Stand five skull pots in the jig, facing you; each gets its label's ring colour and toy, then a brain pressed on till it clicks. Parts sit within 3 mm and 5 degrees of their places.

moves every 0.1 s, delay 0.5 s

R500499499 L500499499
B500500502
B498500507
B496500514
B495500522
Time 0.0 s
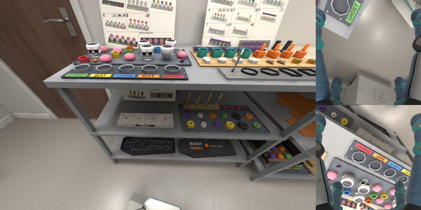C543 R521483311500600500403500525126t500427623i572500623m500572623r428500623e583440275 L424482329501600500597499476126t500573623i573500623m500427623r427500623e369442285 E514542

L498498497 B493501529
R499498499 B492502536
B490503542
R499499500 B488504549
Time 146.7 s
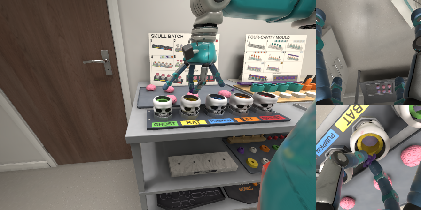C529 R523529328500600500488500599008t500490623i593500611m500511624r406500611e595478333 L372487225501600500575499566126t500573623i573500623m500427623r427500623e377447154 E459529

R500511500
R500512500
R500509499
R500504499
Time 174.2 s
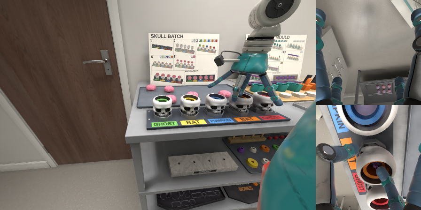C529 R561534329500600500575500566038t500475623i594500611m500526623r408500612e600425305 L372487225501600500575499566126t500573623i573500623m500427623r427500623e377447155 E459529

R509497503
hold
hold
hold
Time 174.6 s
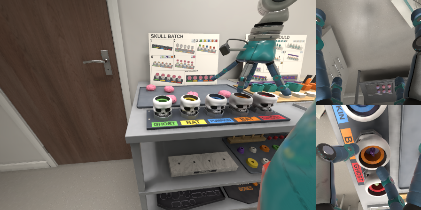C529 R564527331500600500575500566038t500475623i594500611m500526623r408500612e599420299 L372487225501600500575499566126t500573623i573500623m500427623r427500623e377447155 E459529

R500499500500493500500
R499499501500485500500
R497499502500473500500
R495499503500461500500
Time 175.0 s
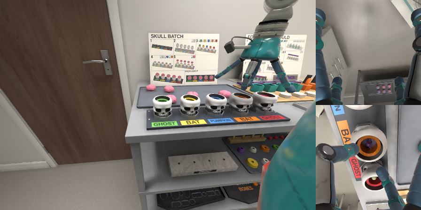C529 R567527332500600500575500566038t500475623i594500611m500526623r408500612e600419296 L372487225501600500575499566126t500573623i573500623m500427623r427500623e377447155 E459529

R494499504500454500500
R494499504500451500500
R495498504500450500500
R495499504500450500500
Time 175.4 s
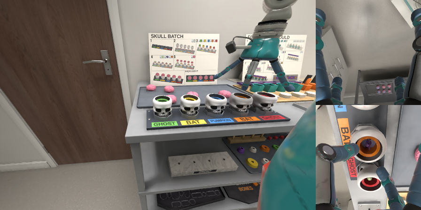C529 R566527332500600500564500577038t500475623i594500611m500526623r408500612e601420297 L372487225501600500575499566126t500573623i573500623m500427623r427500623e377447155 E459529

R495503503500452501500
R495507503500456501500
R496511503500467500500
R497514502500479500500
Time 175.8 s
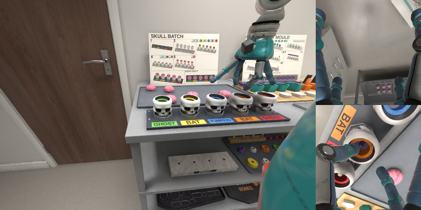C529 R564527334500600500499500600038t500475623i594500611m500526623r408500612e605425299 L372487225501600500575499566126t500573623i573500623m500427623r427500623e377447155 E459529

R499512500500490500500
R500507499
R501506499
R501506500
